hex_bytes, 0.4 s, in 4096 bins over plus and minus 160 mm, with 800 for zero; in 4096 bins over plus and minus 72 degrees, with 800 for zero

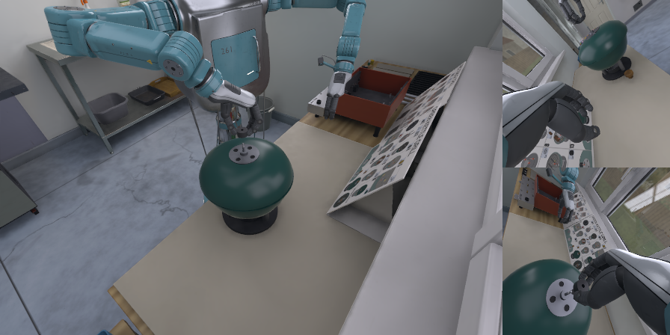R -42 365 530, 0 100 1, 99 0 11, 20, tips 16 29 124, 24 64 125, 6 63 125. L 257 490 790, -4 99 -9, 33 10 94, 30, tips 15 -24 125, 24 -69 126, 6 -69 125. Base. Camera 1492, -4 68 73, 100 5 0

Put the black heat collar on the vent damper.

80C7F78F0800800800F0F800800800800800800800800800800800800800800800B09800800800800800800800800800800800800
